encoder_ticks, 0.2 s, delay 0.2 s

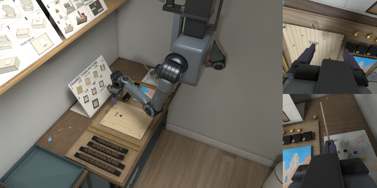R joints -40 21 0 119 -1 -31 21, 362 -312 95, 75 0 -66, 0 -100 0, 5. L joints 10 -2 -23 91 9 -101 14, 463 92 103, 0 0 -100, 0 -100 0, 94. Torso joints 556. Base. Camera -240 1229 1370, 30 -67 -68, -90 -43 2
1597,2283,2048,3406,2041,1697,2286,5,2162,2022,1788,3085,2155,894,2203,94,556,0,0,2048

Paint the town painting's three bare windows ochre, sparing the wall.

1499,2220,1982,3497,2148,1705,2161,0,2163,2023,1788,3085,2155,894,2203,94,557,0,0,2048
